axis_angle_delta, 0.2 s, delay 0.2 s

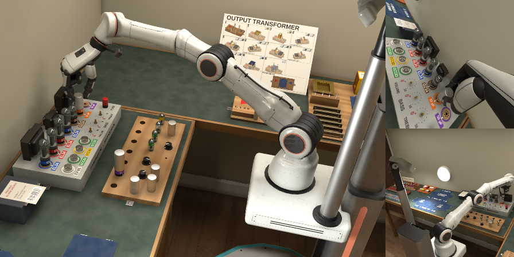R 857 -145 136, 1 1 -100, 81 58 2, 13, tips 22 43 176, 21 91 177, 9 63 89, -14 60 80, -31 59 73. Base. Camera 232 1339 1152, 10 -81 -58, -98 -19 9

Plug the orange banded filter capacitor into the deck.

position: 0.1 -0.1 0.5; rotation: 0.26 0.96 0.03 0.2; gripper: 0.1; thumb: 0.5 4.2 -1.8; index: 0.8 -4.1 -1.8; middle: 0.0 0.0 0.0; ring: 0.0 0.0 0.0; little: 0.1 -0.1 0.1
base: 0.0 0.0 0.0
